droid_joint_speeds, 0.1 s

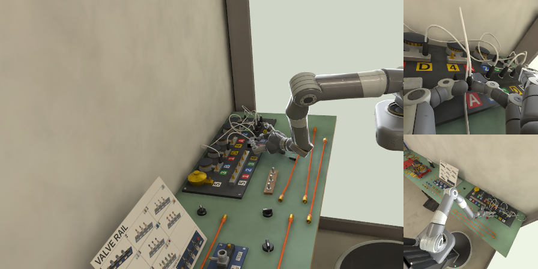R joints -25 79 -29 112 59 -76 123, 686 -173 46, 85 -49 -22, -42 -86 28, 5, tips 0 -17 157, 30 95 176, 0 11 161, -30 95 176. Torso joints 878. Base. Camera 272 1548 1019, 34 -82 -46, -94 -32 -12

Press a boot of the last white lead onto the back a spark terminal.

[-0.04, 0.00, 0.03, 0.00, 0.06, 0.00, -0.03, 1.00, 0.000, 0.010, -0.001, 0.000, 0.000, 0.000, 0.000, 0.000, 0.000, 0.000, 0.000, 0.000, 0.000, 0.000, 0.000, 0.00]
